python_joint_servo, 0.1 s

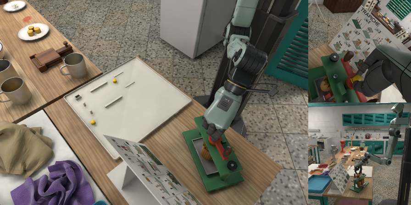R joints -41 8 111 -15 -85 22, 504 319 188, 0 0 -100, 96 27 0, 5, tips 19 39 148, 21 73 150, 8 54 76, -13 51 67. Torso joints 787. Base. Camera 885 490 823, -36 -50 -79, -81 58 0
arm.servo_j([-0.710, 0.138, 1.943, -0.260, -1.484, 0.382])
arm.gripper.move(0.005)
arm.move_thumb(0.019, 0.039, 0.148)
arm.move_index(0.021, 0.073, 0.150)
arm.move_middle(0.008, 0.054, 0.076)
arm.move_ring(-0.013, 0.051, 0.067)
torso.move(0.787)
base.move(0.000, 0.000, 0.000)

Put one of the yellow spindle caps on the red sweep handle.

arm.servo_j([-0.710, 0.138, 1.939, -0.260, -1.480, 0.383])
arm.gripper.move(0.000)
arm.move_thumb(0.021, 0.049, 0.145)
arm.move_index(0.023, 0.063, 0.147)
